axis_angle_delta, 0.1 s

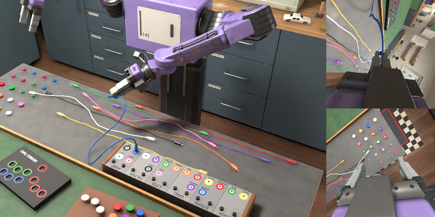R 354 -482 261, 39 -18 -90, -43 -90 0, 94. L 495 30 175, 57 -65 -49, 46 -24 85, 10. Base. Camera 1394 691 972, -70 -37 -62, -46 89 0

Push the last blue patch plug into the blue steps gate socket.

right position: 0.0 0.0 0.0
left position: 1.1 6.7 1.0; rotation: 0.48 -0.72 -0.50 11.1; gripper: 0.0
base: 0.0 0.0 0.0
